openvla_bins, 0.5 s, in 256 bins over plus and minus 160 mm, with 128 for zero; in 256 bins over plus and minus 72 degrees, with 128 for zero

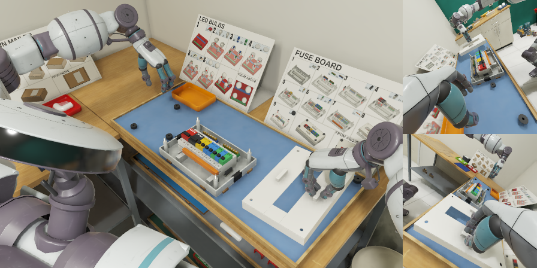R 315 151 889, 6 75 66, -73 -41 54, 6, tips 21 45 153, 34 71 155, 9 72 154. L -165 -184 1237, 6 76 65, -85 -30 43, 56, tips 21 -19 153, 34 -96 154, 9 -96 154. Camera 824, -6 -76 -65

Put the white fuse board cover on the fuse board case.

110 94 111 129 135 134 0 128 128 128 127 127 128 128 128 128 128 128 128 128 128 128 121 128 128 128 128 128 128 128 128 128
